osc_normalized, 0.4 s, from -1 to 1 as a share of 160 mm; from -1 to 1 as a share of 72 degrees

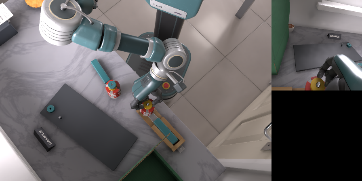R 437 84 111, 29 29 -91, 67 -74 -2, 17, tips 17 24 107, 17 68 108, 6 45 63, -10 43 56, -22 41 51. Camera 609 119 981, -23 -11 -97, -40 92 -1

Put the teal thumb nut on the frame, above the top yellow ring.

[0.036, -0.079, 0.229, 0.000, 0.000, 0.000, 0.53, -0.006, -0.014, 0.000, -0.007, 0.033, -0.002, 0.000, -0.011, 0.046, 0.001, -0.012, 0.037, 0.001, -0.009, 0.029]
